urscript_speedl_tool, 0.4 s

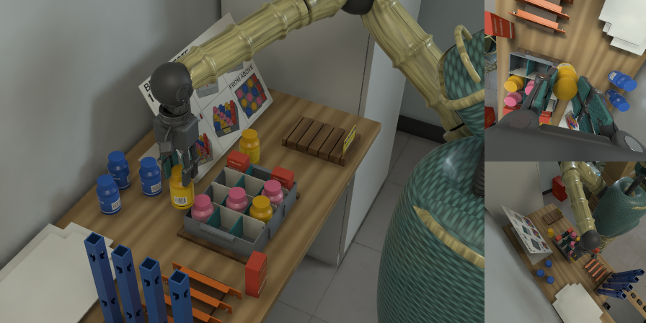R -145 966 1040, -1 100 1, -88 -1 48, 38. Base. Camera 1187, -1 67 74, 100 1 0

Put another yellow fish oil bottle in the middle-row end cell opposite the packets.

speedl(in_tool([-0.079, -0.180, 0.034, 0.00, 0.00, 0.00]), a=5)
rq_move(177)
set_base([0.000, 0.000, 0.000])
